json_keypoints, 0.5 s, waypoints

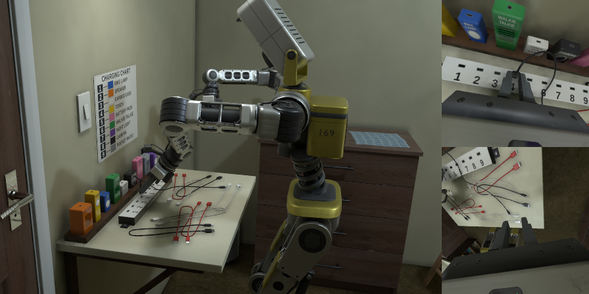R 380 -311 210, -10 34 -93, 0 -94 -34, 26. L 531 45 66, 65 0 -76, 1 -100 1, 15. Base. Camera -22 1434 672, 19 -94 -29, -98 -21 3
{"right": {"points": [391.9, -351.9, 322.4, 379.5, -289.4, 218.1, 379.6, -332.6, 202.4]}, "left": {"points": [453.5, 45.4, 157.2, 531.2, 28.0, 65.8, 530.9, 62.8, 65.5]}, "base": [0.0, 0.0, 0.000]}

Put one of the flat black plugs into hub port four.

{"right": {"points": [392.0, -351.7, 322.4, 379.5, -289.2, 218.2, 379.6, -332.4, 202.4]}, "left": {"points": [451.7, 46.1, 139.8, 529.3, 36.0, 48.2, 529.2, 56.1, 48.1]}, "base": [-0.1, 0.0, 0.000]}
